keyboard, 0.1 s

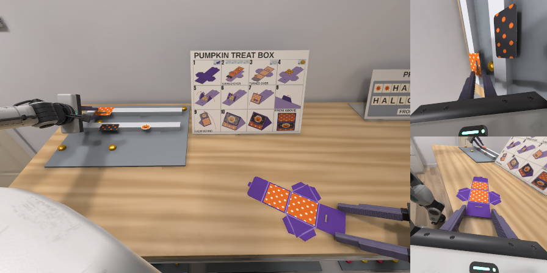R 345 481 201, -73 53 44, 51 0 86, 75. L -455 462 636, -2 57 82, 1 82 -57, 20. Base. Head 31 43. Camera 499, 0 68 73, 100 0 0

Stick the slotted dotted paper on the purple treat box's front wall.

R> x5 L> r1 x20
